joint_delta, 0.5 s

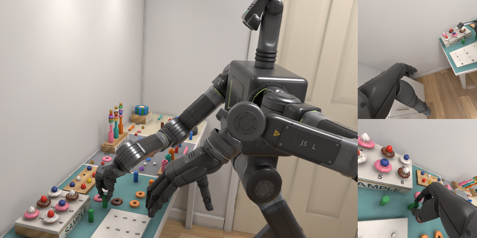R joints 43 -3 -62 73 -1 -104 96, 487 9 846, 0 0 -100, 73 -69 0, 3, tips 15 33 124, 16 59 126, 6 44 70, -10 40 61, -21 40 56. L joints 95 116 -79 133 87 -67 20, 277 440 1112, 0 0 -100, -100 0 0, 96, tips 15 12 123, 21 -106 124, 4 -106 125, -13 -107 122, -28 -104 102. Torso joints 367. Base. Camera 354 1010 1503, -10 -94 -33, -99 8 7

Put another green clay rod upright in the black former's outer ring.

R551524470555569445520497t501509498i501490497m500500495r500500497l500500497 L500500499500499501500500 B500500500
